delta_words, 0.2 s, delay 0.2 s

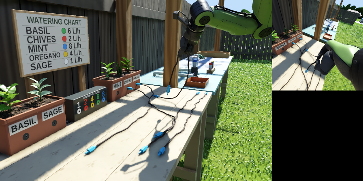R 183 108 924, -33 93 14, 32 -3 95, 0, tips 17 39 106, 19 54 107, 6 45 63, -10 43 56. Base. Camera 370, 0 26 96, 100 0 0

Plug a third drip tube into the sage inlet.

R left 1 away 1 open 1t502511493i501491495m500499500r500500500 B500500421
